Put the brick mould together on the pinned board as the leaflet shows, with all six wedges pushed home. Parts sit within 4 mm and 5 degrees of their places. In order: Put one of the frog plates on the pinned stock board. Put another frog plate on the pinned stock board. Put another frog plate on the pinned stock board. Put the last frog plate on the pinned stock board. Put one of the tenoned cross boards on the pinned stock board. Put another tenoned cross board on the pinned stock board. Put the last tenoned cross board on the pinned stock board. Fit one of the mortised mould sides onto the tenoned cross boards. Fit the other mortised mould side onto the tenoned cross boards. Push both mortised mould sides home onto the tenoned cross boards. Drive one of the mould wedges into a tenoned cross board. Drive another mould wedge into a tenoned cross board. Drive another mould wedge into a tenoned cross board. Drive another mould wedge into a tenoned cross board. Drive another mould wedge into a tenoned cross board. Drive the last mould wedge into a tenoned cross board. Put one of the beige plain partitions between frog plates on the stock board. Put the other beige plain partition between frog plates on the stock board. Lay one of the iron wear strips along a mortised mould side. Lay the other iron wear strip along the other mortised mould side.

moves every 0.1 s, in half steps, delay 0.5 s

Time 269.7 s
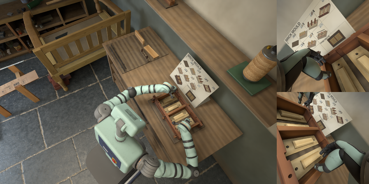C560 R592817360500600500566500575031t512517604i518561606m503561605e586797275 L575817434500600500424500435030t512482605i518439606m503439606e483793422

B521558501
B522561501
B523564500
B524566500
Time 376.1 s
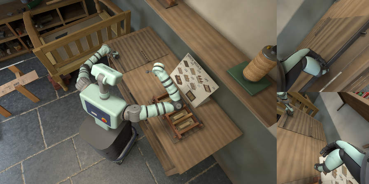C560 R538767447500600500521500598032t512517604i518562605m503562606e570764374 L442843554500600500412500452001t513469604i517455605m504455605e376805487

L499488498
hold
hold
hold
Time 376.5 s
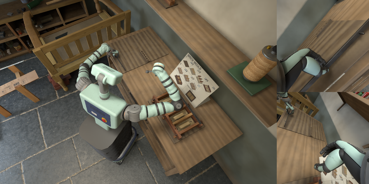C560 R538767447500600500521500598032t512517604i518562605m503562606e570764374 L442836554500600500412500452001t513469604i517455605m504455605e375802488

R511514502 L501464496
R524534507 L502434495502500499500
R534552511 L519416487506496494500
R540564511e499570496 L540416475512490485500
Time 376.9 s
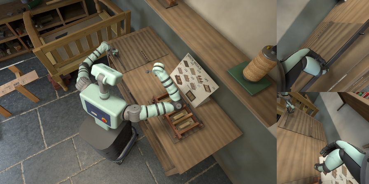C560 R538767447500600500521500598032t512517604i518562605m503562606e570764374 L442835554500600500412500452001t513469604i517455605m504455605e375801489

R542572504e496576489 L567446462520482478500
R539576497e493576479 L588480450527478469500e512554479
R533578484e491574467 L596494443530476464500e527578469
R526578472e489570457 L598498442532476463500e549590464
